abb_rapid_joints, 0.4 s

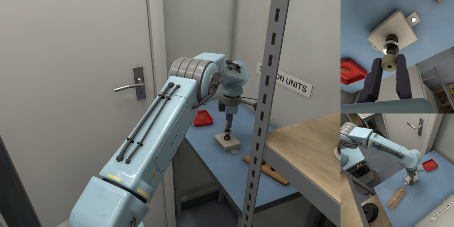R joints -39 62 0 52 -22 79 -139, 590 438 106, -1 1 -100, -41 -91 0, 23. Torso joints 524. Camera 127 -249 609, 28 83 -49, 94 -35 -5
MoveAbsJ [-39.3,61.9,0.3,51.7,-22.0,78.6,-138.6], vmax, fine, tool0;
g_MoveTo 22.6;
Set_torso [523.9];

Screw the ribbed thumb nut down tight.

MoveAbsJ [-44.8,62.6,-11.7,51.1,-11.0,80.0,-93.5], vmax, fine, tool0;
g_MoveTo 0.0;
